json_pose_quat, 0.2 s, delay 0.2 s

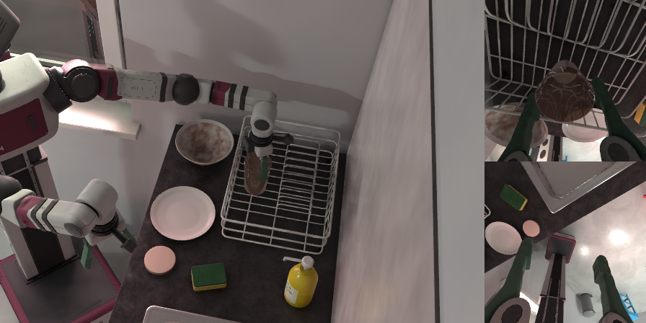R 526 57 341, 0 0 -100, 0 -100 0, 100. L 380 607 138, 0 0 -100, 96 -26 0, 86. Camera 1255 -162 1594, -49 39 -78, 57 82 6
{"right": {"position": [0.526, 0.057, 0.341], "rotation": [0.000, -1.000, 0.000, 0.002], "gripper": 0.100}, "left": {"position": [0.380, 0.607, 0.138], "rotation": [0.002, 0.795, 0.607, -0.001], "gripper": 0.086}}

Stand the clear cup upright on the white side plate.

{"left": {"position": [0.380, 0.607, 0.187], "rotation": [0.002, 0.795, 0.607, 0.000], "gripper": 0.070}}
